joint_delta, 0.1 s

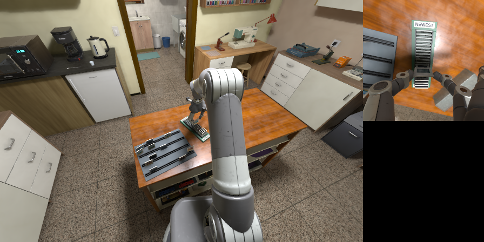R joints -3 42 -3 86 -17 59 40, 690 -5 124, 3 -5 -100, 58 -81 6, 45, tips 0 -35 176, 30 126 156, 0 34 179, -30 126 156. Torso joints 763. Camera 20 152 832, 68 -5 -73, -7 -100 0

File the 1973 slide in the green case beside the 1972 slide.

R500503500500500494501485t500506499i500499501m500490498r500499500
